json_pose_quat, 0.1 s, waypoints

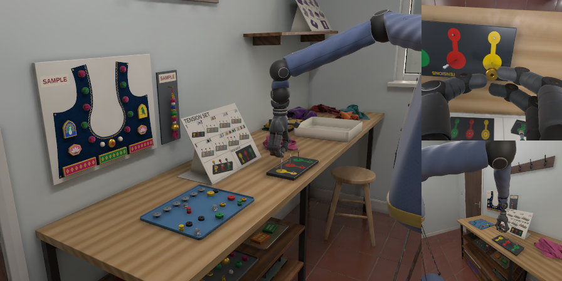R 734 -461 87, -1 -1 -100, -4 100 -1, 7, tips 0 -18 159, 15 17 161, -15 6 159. Camera 3 915 581, 61 -75 -26, -78 -62 -4
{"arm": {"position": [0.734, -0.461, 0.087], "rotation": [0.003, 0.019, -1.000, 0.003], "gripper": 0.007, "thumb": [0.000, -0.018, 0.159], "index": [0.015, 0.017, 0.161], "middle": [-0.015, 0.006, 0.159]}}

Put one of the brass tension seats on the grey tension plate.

{"arm": {"position": [0.734, -0.460, 0.080], "rotation": [0.002, 0.014, -1.000, 0.002], "gripper": 0.000, "thumb": [0.000, -0.015, 0.157], "index": [0.015, 0.014, 0.159]}}
